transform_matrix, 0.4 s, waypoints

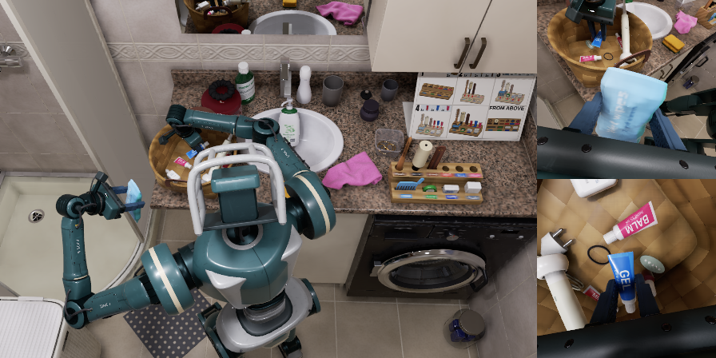R 568 -73 954, 0 -19 -98, 98 18 -3, 25. L 397 200 1086, 14 -77 -62, -98 -18 0, 61. Base. Camera -460 182 2327, 48 -25 -84, -49 -87 -2
right matrix: -0.180 0.984 -0.001 0.568 0.966 0.176 -0.188 -0.073 -0.185 -0.035 -0.982 0.954; gripper: 0.025
left matrix: 0.106 -0.985 0.140 0.397 -0.616 -0.175 -0.768 0.200 0.781 -0.004 -0.625 1.086; gripper: 0.061
base: 0.000 0.000 0.000

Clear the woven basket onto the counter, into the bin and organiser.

right matrix: -0.055 0.998 0.040 0.556 0.995 0.058 -0.076 -0.073 -0.079 0.036 -0.996 1.042; gripper: 0.021
left matrix: 0.106 -0.984 0.140 0.397 -0.616 -0.175 -0.768 0.200 0.781 -0.005 -0.625 1.087; gripper: 0.059
